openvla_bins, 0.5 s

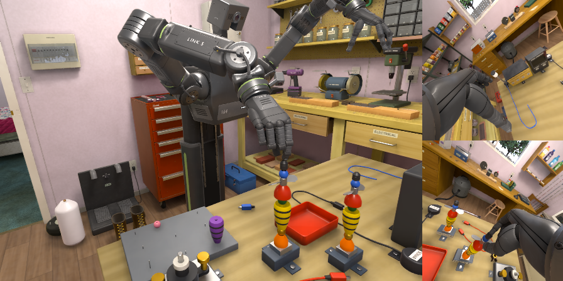R 134 24 491, 20 94 27, 24 22 -95, 10, tips 13 23 105, 13 55 104, 5 37 62, -8 33 56, -18 33 50. L 472 -282 771, 5 95 31, -66 -20 72, 81, tips 13 10 103, 18 -89 104, 3 -90 105, -11 -90 102, -24 -88 86. Base. Camera 419, -5 -95 -31

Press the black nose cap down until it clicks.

127 116 123 128 128 128 33 128 128 128 128 128 129 128 128 128 128 128 128 128 128 128 128 128 127 128 128 128 255 128 128 128 128 128 128 128 128 128 128 128 128 128 128 128 128 128 128
